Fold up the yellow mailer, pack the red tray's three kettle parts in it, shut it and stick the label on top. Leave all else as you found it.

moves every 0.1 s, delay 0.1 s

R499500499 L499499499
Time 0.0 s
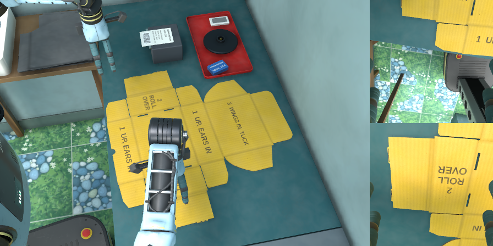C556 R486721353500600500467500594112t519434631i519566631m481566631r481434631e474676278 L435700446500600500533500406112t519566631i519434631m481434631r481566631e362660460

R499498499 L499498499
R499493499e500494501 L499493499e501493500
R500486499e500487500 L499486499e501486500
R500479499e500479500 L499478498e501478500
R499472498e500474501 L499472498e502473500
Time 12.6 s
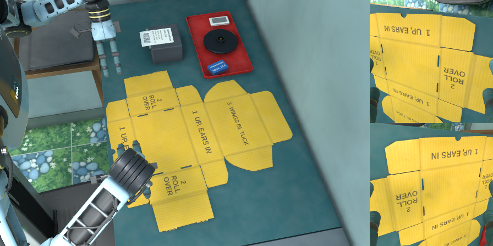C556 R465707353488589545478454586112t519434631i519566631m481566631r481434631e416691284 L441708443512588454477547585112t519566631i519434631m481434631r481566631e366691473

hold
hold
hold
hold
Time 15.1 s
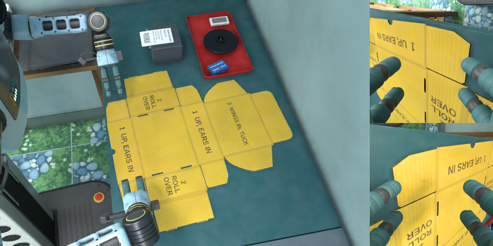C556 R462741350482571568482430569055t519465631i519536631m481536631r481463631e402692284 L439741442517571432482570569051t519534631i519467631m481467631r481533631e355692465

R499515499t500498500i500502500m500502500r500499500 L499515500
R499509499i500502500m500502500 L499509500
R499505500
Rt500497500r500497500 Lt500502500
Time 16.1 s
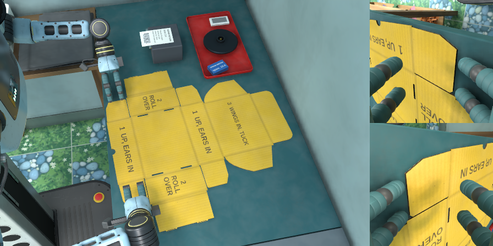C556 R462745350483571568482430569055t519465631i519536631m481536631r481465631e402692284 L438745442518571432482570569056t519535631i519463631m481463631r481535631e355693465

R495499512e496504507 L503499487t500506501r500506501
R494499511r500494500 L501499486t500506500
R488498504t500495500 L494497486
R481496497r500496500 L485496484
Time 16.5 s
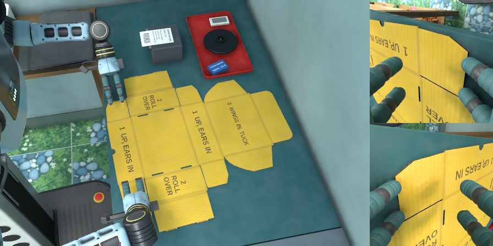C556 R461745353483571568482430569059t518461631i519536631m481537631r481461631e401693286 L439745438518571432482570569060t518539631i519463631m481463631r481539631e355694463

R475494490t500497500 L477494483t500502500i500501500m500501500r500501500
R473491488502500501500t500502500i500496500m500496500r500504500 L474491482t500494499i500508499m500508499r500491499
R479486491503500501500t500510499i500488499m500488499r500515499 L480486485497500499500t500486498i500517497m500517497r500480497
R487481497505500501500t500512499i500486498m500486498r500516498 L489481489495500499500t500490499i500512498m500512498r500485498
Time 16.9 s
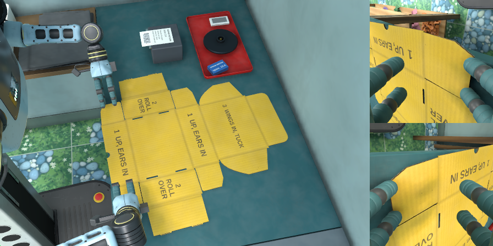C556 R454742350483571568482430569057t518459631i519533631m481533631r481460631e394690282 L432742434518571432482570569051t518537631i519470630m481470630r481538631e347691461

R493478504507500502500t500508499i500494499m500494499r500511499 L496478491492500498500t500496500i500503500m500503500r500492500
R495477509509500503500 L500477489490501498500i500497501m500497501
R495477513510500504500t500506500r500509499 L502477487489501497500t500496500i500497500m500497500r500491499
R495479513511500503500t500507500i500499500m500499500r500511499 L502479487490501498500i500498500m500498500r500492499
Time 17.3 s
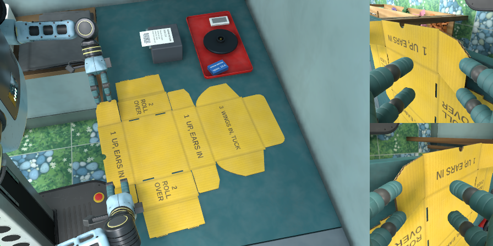C556 R452735350482567572483425564046t518464630i519526630m481526630r481465630e393688281 L431735432519566427484575564045t518535630i519473630m481473630r481535631e345690461

R497484506507500502500t500505500i500502500m500502500r500507500 L500484494t500498500i500497500m500497500r500495500
R500492496502500501500t500501501i500504501m500504501r500502501 L498492505498500500500t500501501i500495501m500495501r500499501
R504507485497500499500t500494501i500511501m500511501r500491501 L496507516503500501500t500504501i500492501m500492501r500506501
R505524480494500498500 L494524520506500502500t500505501i500492501m500492501r500507501e500499502
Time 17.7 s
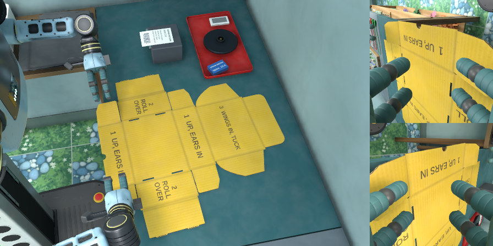C556 R452732350481563575484423561047t518467631i519530631m481530631r481469631e392688280 L431732432520563425484578561049t518533631i519469631m481469631r481532631e345690462

R504537484493500498500 L495537516507500502500
R502539492494500498500r500497500 L497539507507500502500t500502500
R498529507 L502529493505500501500r500501500
R494515519499500500500e499509512 L505515481501500500500
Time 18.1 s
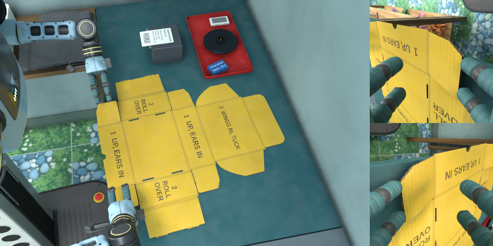C556 R453743347482568571483427566057t518463631i519537631m481537631r481463631e393689281 L430743435518568429483573566057t518537631i519464631m481464631r481537631e346691461

R494497521504500501500 L506497478495500498500
R495482518510500503500 L504483482490500497500
R495472516513500503500 L503472484487500496500
R494467518515500504500 L504467482486500496500
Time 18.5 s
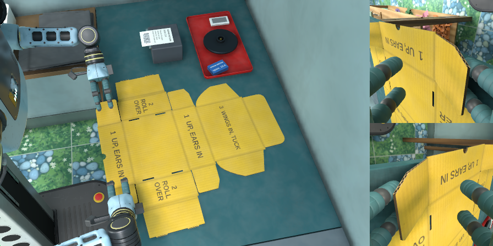C556 R451740353481563576484422561058t518463631i519537631m481537631r481463631e393690284 L432740429520562424484578560058t518537631i519463631m481463631r481537631e347692459

R493469523515500504500 L506469476486500496500
R492473528514500504500 L507473471486500496500
R491481533511500503500r500501500 L509481467488500497500
R490489536509500502500 L509489464491500498500
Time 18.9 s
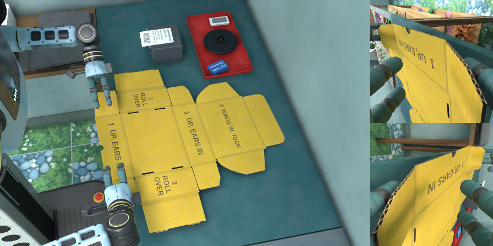C556 R449731362479550584488413548058t518463631i519537631m481537631r481462631e391692286 L434731421522550416488587549058t518537631i519463631m481463631r481538631e347693456

R489499537 L510499463494500498500e507509481
R489507537r500502500 L510507463497500499500r500498500e508509480
R490515534500500500500 L509515466501500500500
R490521531497500499500 L508520468503500501500
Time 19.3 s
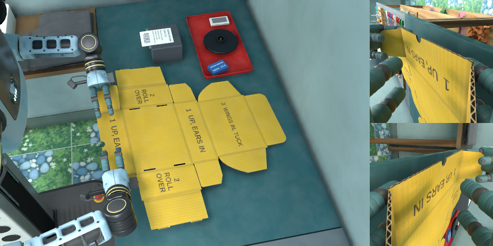C556 R447732372479547586488412545061t518460631i519537631m481537631r481456631e391694291 L437732411523547415488588545061t518540631i519463631m481463631r481544631e349696451

R490524529497499499500r500509501 L506524469503501500500r500491500
R499498499501500500500t500509500r500515501 L499498501499500500500t500491500r500485500
R500498499501500500500t500514501r500521502 L499498501500500500500t500486501r500479501
Rt501517501r500524501 Lt500483501r500476501
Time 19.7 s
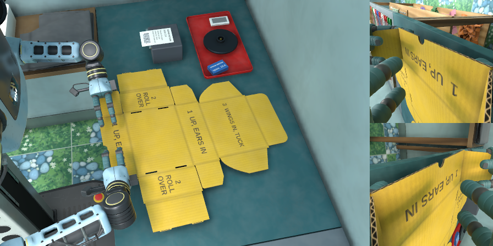C556 R447735373480551584488414550064t518457631i519537631m481537631r481454631e391694291 L437735410523552417486586550063t518543631i519463631m481463631r481545630e349696451

Rt501513500r500520500 Lt501487500r500480500
R498501504t500511500r500519499 Lr500482499
Rt500510499r500518498 Lt500491499r500483498
Rr500517498 Lt500492499
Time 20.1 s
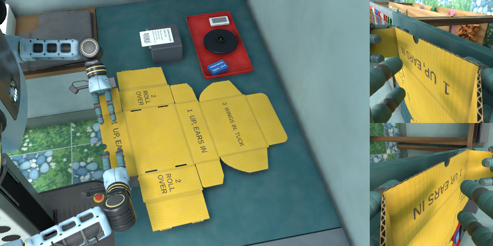C556 R447735372480552583488415550057t519464631i519537631m481537631r481461632e392694291 L437735411523553418485585550057t519536631i519463631m481463631r481539631e349695451

Rr500517498 Lr500484498
Rt500507499
R498505504499499500500r500517497 L500505495500501500500t500494499
R499512502495497499500t500506499 L499512498504502500500r500484498
R500517499492497498500 L499518501507502501500
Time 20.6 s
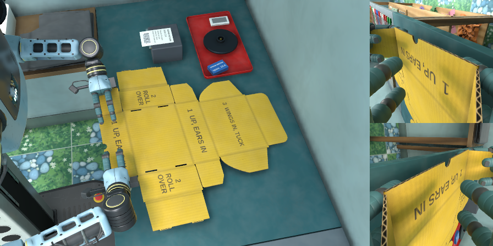C556 R447736372480553583487415551056t519465631i519537631m481537631r481463632e392694291 L437736411522553418485585551056t519535631i519463631m481463631r481537631e349696452

R502519495491497497500t499504499 L498520505509502502500t500496500e503501501
R503518489491498497500t499503500 L496518511509501502500
R504515483491499498500t500501500r500511497e503499496 L495515516508501502500t499500501r500490498
R507511477492500498500t500496500r500505498 L494511523507500502500t500504500r500495498
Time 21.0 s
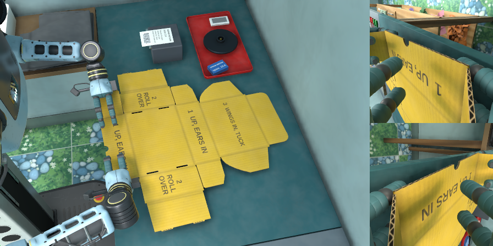C556 R448742370479561577484421559051t518469630i519537631m481537631r481474630e394694290 L437741413520560423485580558052t519531631i519463631m481463631r481527630e350696452

R510507473494500498500t500494500r500495500 L494508529506500502500t500505500r500505500
R513503469r500488502 L494504535505500501500t500505500r500511501
R516500466497500499500r500488502 L496500538504500501500r500512502
R518495465 L497495539
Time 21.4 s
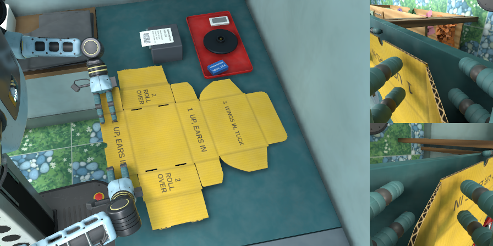C556 R451744361480566573483425563057t518464631i519537631m481537631r481470630e396693286 L435744422519565427484576563057t519536631i519463631m481463631r481531630e350694457

R519490466r500495501 L498490539r500505501
R515490474 L499490531r500502500
R509493484
hold
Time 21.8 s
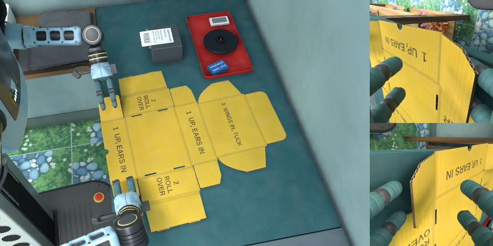C556 R456741351481567572483425564057t518463631i519537631m481537631r481463631e398691283 L435742434519567428483575564058t518537631i519463631m481463631r481537631e350692462

hold
R500499499 L499499501
hold
hold
R498495504499500499500 L499499505501501500500
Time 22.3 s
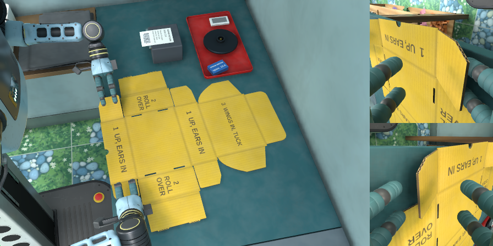C556 R457741350481567572483426565057t518463631i519537631m481537631r481463631e398690282 L435741435519567428483575564058t518537631i519463631m481463631r481537631e350692462

R495489508498501499500 L497498513502501500500
R492484511500501500500 L497493515
R490483511503501501500 L497488511e498497503
R490482510507500502500 L498482499498500499500
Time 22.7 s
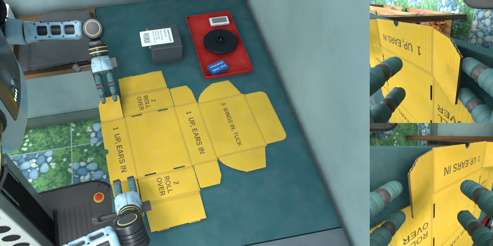C556 R456738353481568571483426565057t518463631i519537631m481537631r481463631e397690282 L434740438518568429484573566058t518537631i519463631m481463631r481537631e350691464

R490482507509500502500 L498479486494500498500
R490483506509500502500e489501504 L498478477491500498500
R489484507509500503500 L497478473489500497500
R490485508509500503500 L497480471488500497500
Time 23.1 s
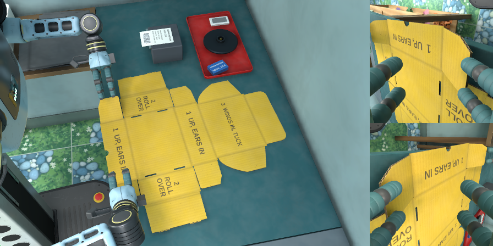C556 R453732355480561577485421559057t518463631i519537631m481537631r481463631e394690283 L434734434519563425485577561058t518537631i519463631m481463631r481538631e348691461

R489487509510500503500 L497482470487500497500
R489490515509500502500 L500486469488500497500
R490493522508500502500 L503491468490500497500
R490497529507500502500 L506497466492500498500
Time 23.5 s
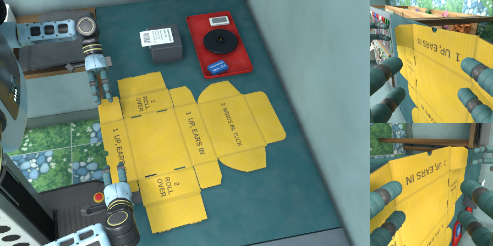C556 R450728359479552582487415551057t518463631i519537631m481537631r481463631e391691285 L433728425521552418487585551058t518537631i519463631m481463631r481538631e347693457

R490502533507500502500 L508502465493500498500
R490508534 L509508465
R490513533 L509513466
R491518531500500500500 L508518469500500500500
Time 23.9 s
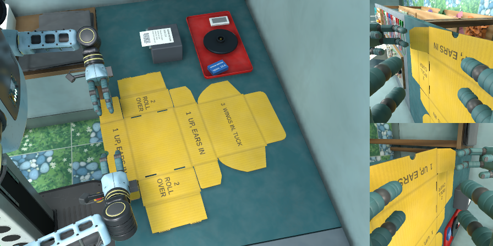C556 R447729369478546586488411545057t518463631i519537631m481537631r481463631e391694290 L436729414522546414489589545058t518537631i519463631m481463631r481538631e348695452

R492522528497500499500 L507522472503500500500e508507484
R493525523496500499500 L506525477504500501500
R494526519496500498500 L504525481504500501500
R496520512 L503520487
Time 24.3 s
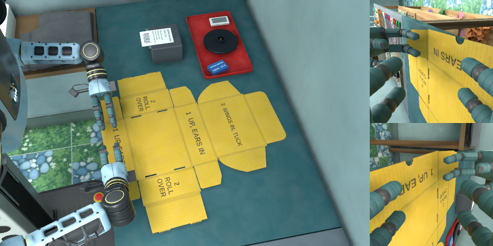C556 R445736378478548585488412547057t518463631i519537631m481537631r481463631e392696294 L438736405522548415488588547058t518537631i519463631m481463631r481538631e351697448

R498512507498500499500 L501512492502500500500
hold
hold
hold
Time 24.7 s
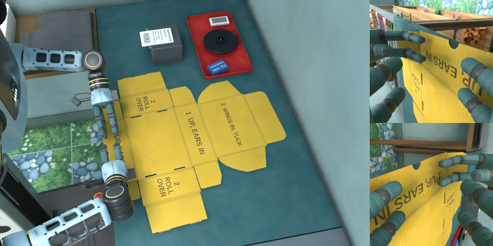C556 R444740380478550584487413548057t518463631i519537631m481537631r481463631e392697296 L438740402521550416488587548058t518537631i519463631m481463631r481538631e352698447

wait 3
R500500500
hold
hold
R507488486497500499500 L497490518503500501500
R514477472494500498500e506494484 L495481535505499502500
R520472459492499498500e509490477 L493474550508499502500
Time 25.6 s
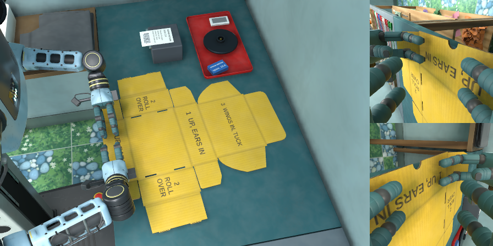C556 R445739379479552583487414550057t518463631i519537631m481537631r481463631e393696293 L438739405521551417488586550058t518537631i519463631m481463631r481538631e351697449

R523474453491499497500e511489475 L492474556508499502500
R523482448490499497500e512487474 L491480560509500502500
R523490446490499497500e511487475 L490488561510500503500
R520501450490500498500 L489498559510500503500
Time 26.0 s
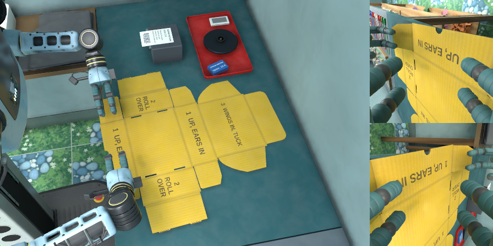C556 R452732364480560577484420558057t518463631i519537631m481537631r481463631e396692285 L436732422521559422485581557058t518537631i519463631m481463631r481538631e349693458

R516511458491500498500 L490506553510500503500
R510521474493500498500 L494517536508500502500
R505526488 L497524518
R501521497 L499521505503500501500
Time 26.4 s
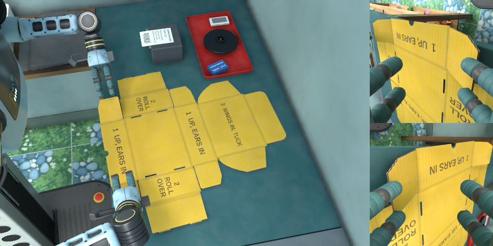C556 R457735351481567571482426565057t518463631i519537631m481537631r481463631e398690282 L433734438519567428483574565058t518537631i519463631m481463631r481538631e348691464

hold
hold
hold
hold
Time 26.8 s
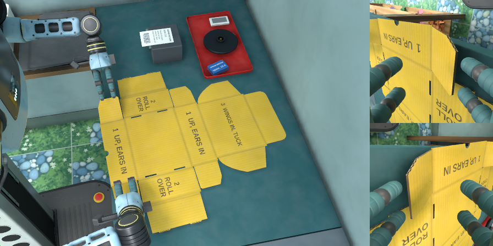C556 R457739351481568571482427566057t518463631i519537631m481537631r481463631e398691283 L433739438519568429482573566058t518537631i519463631m481463631r481538631e349691463

L500500500
L500500499
R499499504 L501500495
R497497509 L502499491
R495493509502500501500 L501495489498500499500
R494488507505500501500 L499489488495500498500e497502492
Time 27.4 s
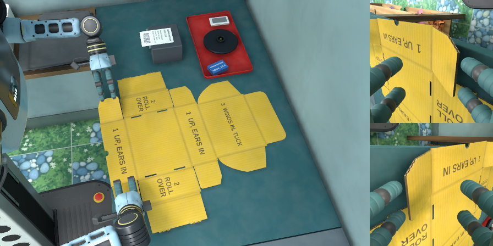C556 R456739353481568571482427566057t518463631i519537631m481537631r481463631e398691283 L434739437519568429482573566058t518537631i519463631m481463631r481538631e349691463

R491482507508500502500t500500501 L497482485492500497500
R488477508511500503500 L495478480489500497500
R485477512512500504500 L496477475488500496500
R484479516513500504500 L497479471487500496500
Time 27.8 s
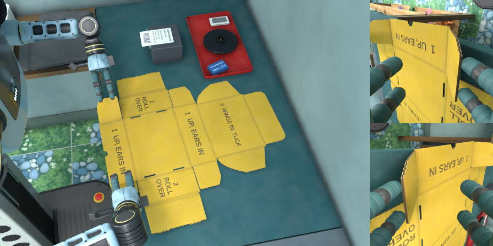C556 R454733355480562576484421560058t518463631i519537631m481537631r481463631e395690283 L433733432520562424484579560058t518537631i519463631m481463631r481538631e347692460

R485483522512500503500 L501483469488500497500
R487488528511500503500 L505488467489500497500r500499500
R488495532509500503500t501500499 L508495465491500498500
R490501533508500502500 L509500465492500498500t500499500
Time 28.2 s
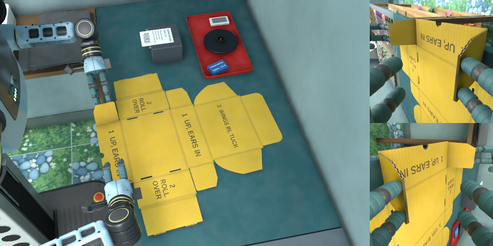C556 R449728362478551583487414549058t518463631i519537631m481537631r481463631e392692286 L433728422522551417487586549058t518537631i519463631m481463631r481538631e346693455

R493503525 L506502474
L503502485497500499500
hold
Lr500499500
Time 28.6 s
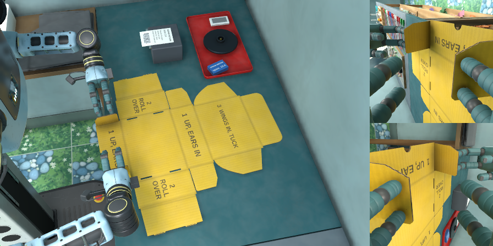C556 R448729370477546586488411544058t519463631i519537631m481537631r481463631e392693289 L435728414523546414488589545058t518537631i519463631m481463631r481537631e347694452

hold
hold
R497506512 L503506492
R495512523e501508516 L506512485
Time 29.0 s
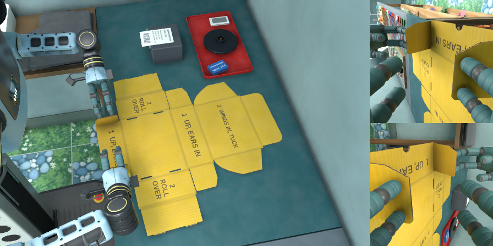C556 R447729370477546586488411544058t519463630i519537631m481537631r481463631e392694290 L436729414523546414488589544058t518537631i519463631m481463631r481537631e348695452

R493519529498500500500 L508519478502500500500
R493523528497500499500 L508523477503500501500t500501500
R494525523496500499500 L506526479504500501500e509507487
R495525517496500499500 L505525483504500501500r500501500
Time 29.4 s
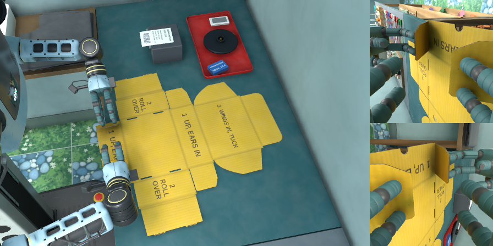C556 R446735378477548585488412546058t519463630i519537631m481537631r481463631e393696295 L438734408523547415488588546057t518536631i519463631m481463631r481536631e350697449

R496518511 L503518489
hold
Rr500500499
hold
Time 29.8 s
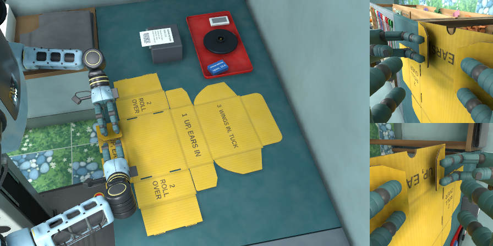C556 R445740382478550584487413548058t519463630i519537631m481537631r481463631e393697297 L439740404522550416487587548058t518537631i519463631m481463631r481537631e352698447

hold
R503485490497500499500t499500501r500500501 L496486509503500501500
R506472479495500498500r500500501 L493472521505500501500
R510467465493500498500 L490467535507500502500
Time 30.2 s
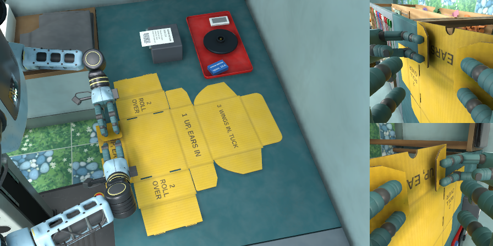C556 R445738381478551583487414550057t519463631i519537631m481537631r481463631e393697295 L438738405522551417487586550058t518537631i519463631m481463631r481537631e351697449

R515470456493499498500e505488474 L490470545507500502500
R528477455492499498500 L500477552508500502500
R542483460492499498500 L514483556508500502500
R555488470493500498500 L531487555507501502500e535503529
